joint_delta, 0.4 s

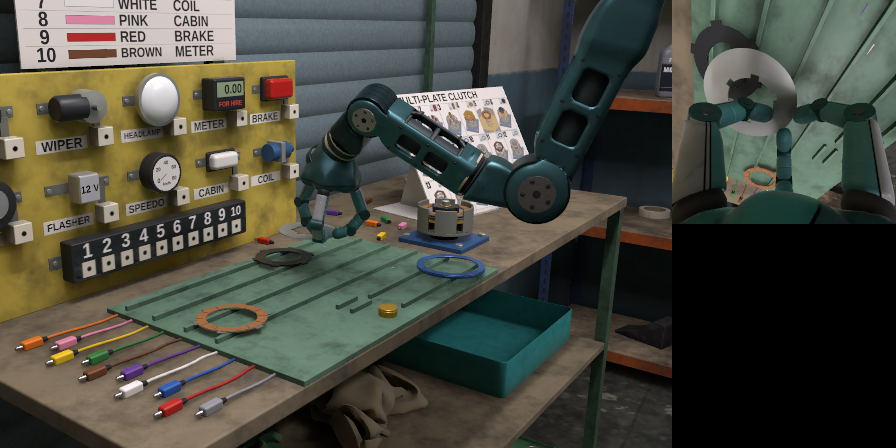R joints -23 13 107 -22 -78 -153, 507 123 71, 13 -1 -99, -98 14 -13, 24, tips 0 -22 137, 17 10 136, -16 9 135. Torso joints 728. Base. Camera -205 1055 414, 57 -78 -26, -80 -60 1

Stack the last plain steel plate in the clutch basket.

R618449611504444473485t500504498i500497500m501498498
